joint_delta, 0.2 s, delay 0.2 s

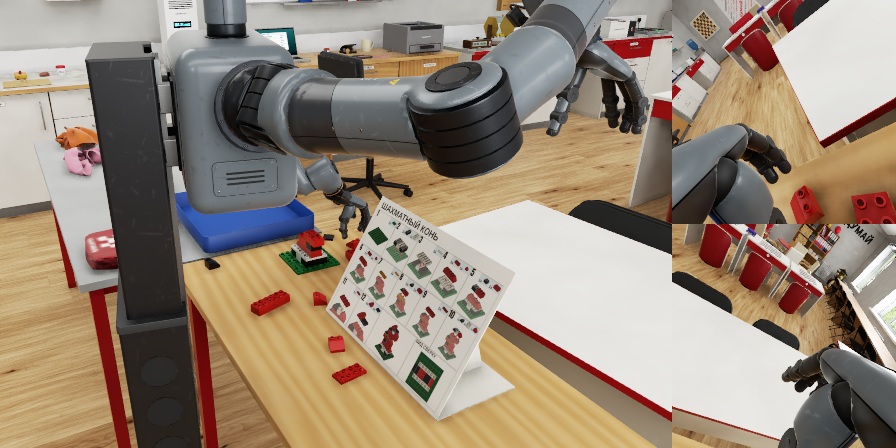R joints 61 85 -34 105 -100 80 -144, 553 -243 533, 1 0 -100, 100 0 1, 96, tips 17 -13 122, 29 106 123, 6 107 125, -18 107 121. L joints 15 82 -76 90 -9 -25 123, 439 496 48, -1 0 -100, -90 -44 1, 55, tips 17 -11 123, 27 -82 124, 6 -83 125, -13 -40 67. Torso joints 769. Base. Camera -75 -977 760, 27 87 -40, 96 -30 0

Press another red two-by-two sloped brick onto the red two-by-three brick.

R500501500500500500500500 L489447510448478501503485t500492500i500508500m500508500r500500500 B500500500
